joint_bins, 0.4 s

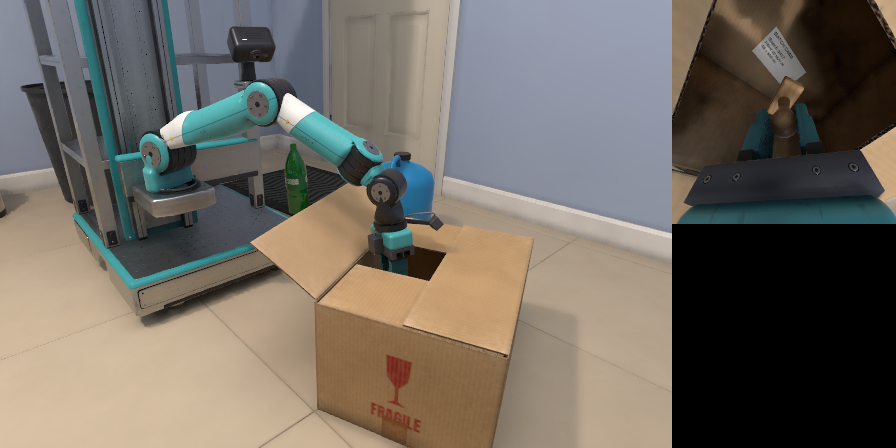R joints -23 62 65 0 46 132, 802 143 223, 13 5 -99, 94 -33 10, 30. Torso joints 30. Camera 1333 -479 674, -70 60 -39, 65 76 0

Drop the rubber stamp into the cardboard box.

128 152 114 128 117 128 1 128
